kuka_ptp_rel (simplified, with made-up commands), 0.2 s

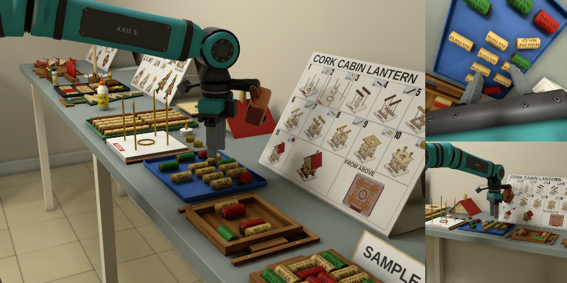R joints 14 -3 106 0 77 36, 603 -134 70, 0 -1 -100, 76 65 -1, 50. Camera 49 -1037 431, 49 81 -31, 86 -52 0

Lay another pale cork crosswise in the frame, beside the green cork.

PTP_REL {A1 -3.15, A2 1.01, A3 -0.35, A4 -0.06, A5 -0.75, A6 7.90}
